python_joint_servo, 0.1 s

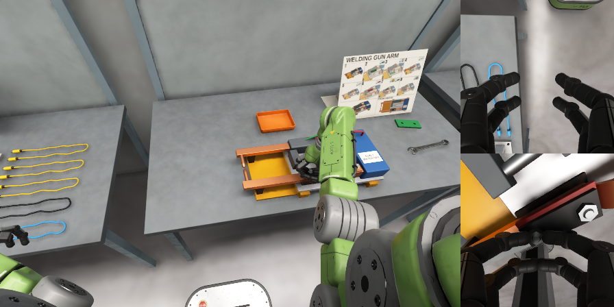R joints 24 -11 83 21 134 130 -132, 452 -356 102, -15 8 -99, -47 -88 0, 12, tips 18 -14 130, 18 13 130, -18 6 127, -18 -6 127. L joints 57 -21 84 50 61 -149 5, 303 535 183, 0 0 -100, -100 0 0, 45, tips 18 31 147, 18 -30 147, -18 -30 147, -18 30 147. Torso joints 794. Base. Head -9 54. Camera 104 -10 799, 58 -9 -81, -15 -99 0
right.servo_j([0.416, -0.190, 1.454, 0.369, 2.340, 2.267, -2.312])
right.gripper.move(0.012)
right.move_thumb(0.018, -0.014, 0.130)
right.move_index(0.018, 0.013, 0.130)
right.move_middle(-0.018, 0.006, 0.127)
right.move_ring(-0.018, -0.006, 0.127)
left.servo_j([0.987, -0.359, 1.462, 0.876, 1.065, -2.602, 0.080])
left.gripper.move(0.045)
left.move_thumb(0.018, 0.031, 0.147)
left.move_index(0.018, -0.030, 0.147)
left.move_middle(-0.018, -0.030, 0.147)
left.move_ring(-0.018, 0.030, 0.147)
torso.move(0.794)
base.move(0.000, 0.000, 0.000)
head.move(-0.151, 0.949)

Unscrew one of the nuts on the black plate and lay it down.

right.servo_j([0.403, -0.178, 1.454, 0.352, 2.296, 2.270, -2.532])
right.gripper.move(0.000)
right.move_thumb(0.018, -0.013, 0.129)
right.move_index(0.018, 0.011, 0.129)
right.move_middle(-0.018, 0.005, 0.127)
right.move_ring(-0.018, -0.005, 0.127)
left.servo_j([0.987, -0.359, 1.462, 0.877, 1.064, -2.601, 0.080])
left.move_index(0.018, -0.031, 0.147)
left.move_middle(-0.018, -0.031, 0.147)
left.move_ring(-0.018, 0.031, 0.147)
